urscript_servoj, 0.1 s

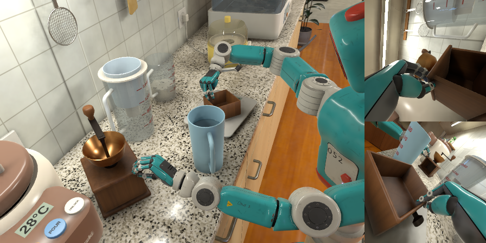R joints 104 112 -87 84 143 -75 -56, 253 -387 907, 19 38 -91, 84 42 35, 0, tips -2 34 79, 14 25 80, 4 37 84, -7 28 37, -14 28 33. L joints 77 -11 -50 39 7 6 12, 546 -136 946, 83 -43 -36, -9 53 -84, 9, tips 10 -22 82, 13 -43 82, 3 -39 83, -8 -36 81, -19 -37 72. Torso joints 234. Camera 560 312 1407, -22 -76 -61, -94 34 -9
servoj([1.8101, 1.9481, -1.5247, 1.4609, 2.4920, -1.3177, -0.9777]) # right
rq_move(255) # right
set_thumb([-0.002, 0.034, 0.079]) # right
set_index([0.014, 0.025, 0.080]) # right
set_middle([0.004, 0.037, 0.084]) # right
set_ring([-0.007, 0.028, 0.037]) # right
set_little([-0.014, 0.028, 0.033]) # right
servoj([1.3507, -0.1897, -0.8786, 0.6867, 0.1290, 0.1113, 0.2061]) # left
rq_move(219) # left
set_thumb([0.010, -0.022, 0.082]) # left
set_index([0.013, -0.043, 0.082]) # left
set_middle([0.003, -0.039, 0.083]) # left
set_ring([-0.008, -0.036, 0.081]) # left
set_little([-0.019, -0.037, 0.072]) # left
set_torso([0.234])

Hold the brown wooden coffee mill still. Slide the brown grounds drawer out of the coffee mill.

servoj([1.8100, 1.9482, -1.5273, 1.4595, 2.4925, -1.3176, -0.9798]) # right
set_thumb([0.011, 0.048, 0.074]) # right
set_index([0.013, 0.023, 0.079]) # right
set_middle([0.004, 0.025, 0.077]) # right
servoj([1.3528, -0.1912, -0.8814, 0.6845, 0.1295, 0.1101, 0.2078]) # left
rq_move(255) # left
set_thumb([0.009, -0.030, 0.079]) # left
set_index([0.013, -0.039, 0.081]) # left
set_middle([0.003, -0.035, 0.082]) # left
set_little([-0.018, -0.037, 0.072]) # left
